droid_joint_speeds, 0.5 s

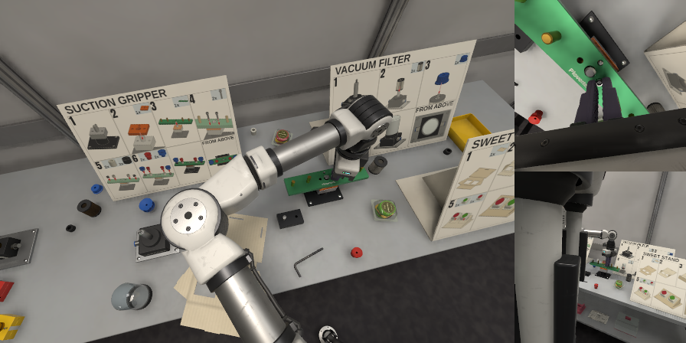R joints -6 94 85 107 85 93 40, 568 -354 96, 1 0 -100, 63 -78 0, 8. Torso joints 605. Base. Camera 445 -16 655, 41 -27 -87, -60 -80 -4

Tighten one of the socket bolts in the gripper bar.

[0.00, 0.01, 0.01, 0.00, -0.01, -0.02, -0.02, 0.79, 0.000, 0.000, 0.000, 0.000]
